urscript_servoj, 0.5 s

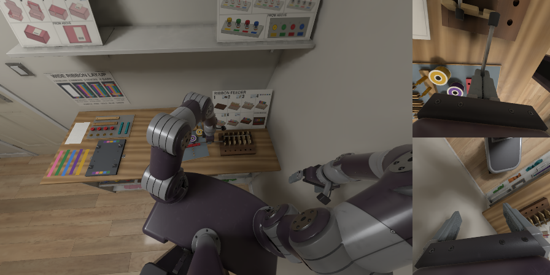R joints 31 -8 40 119 0 29 -31, 276 -319 308, 0 0 -100, 0 100 0, 94. L joints -3 35 60 63 -2 22 120, 437 170 94, -1 1 -100, -91 -42 0, 7. Torso joints 853. Base. Head 21 59. Camera 5 24 913, 48 18 -86, 36 -93 0
servoj([0.5415, -0.1465, 0.6944, 2.0853, -0.0035, 0.5083, -0.5386]) # right
rq_move(0) # right
servoj([-0.0563, 0.6174, 1.0472, 1.0990, -0.0322, 0.3884, 2.0900]) # left
rq_move(236) # left
set_torso([0.853])
set_base([0.000, 0.000, 0.0000])
set_head([0.3674, 1.0313])

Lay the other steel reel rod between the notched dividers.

servoj([0.5430, -0.1462, 0.6945, 2.0851, -0.0010, 0.5087, -0.5422]) # right
servoj([-0.2772, 0.8351, 0.8125, 0.8734, -0.0053, 0.6287, 2.2591]) # left
rq_move(255) # left
set_base([0.000, 0.000, -0.0003])
